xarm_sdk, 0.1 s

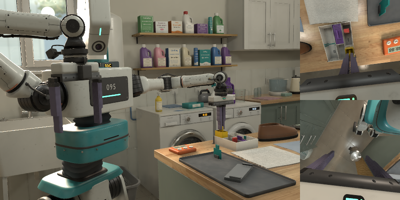R 269 -258 1132, 0 0 -100, 0 100 0, 128. L 312 637 955, 0 0 -100, -48 -88 0, 5. Base. Camera 893 -782 1279, -58 80 -11, 81 58 -4
right.set_servo_cartesian([268.8, -257.7, 1131.9, 179.9, 0.0, 180.0])
right.set_gripper_position(850)
left.set_servo_cartesian([312.4, 636.8, 954.9, -179.8, 0.0, -28.7])
left.set_gripper_position(32)
base.move(0.0, 0.0, 0.0)

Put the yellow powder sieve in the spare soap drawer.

right.set_servo_cartesian([268.5, -257.7, 1131.9, 179.9, 0.0, 180.0])
left.set_servo_cartesian([312.4, 636.8, 945.9, -179.9, 0.0, -28.6])
left.set_gripper_position(0)
base.move(-0.1, 0.0, 0.0)
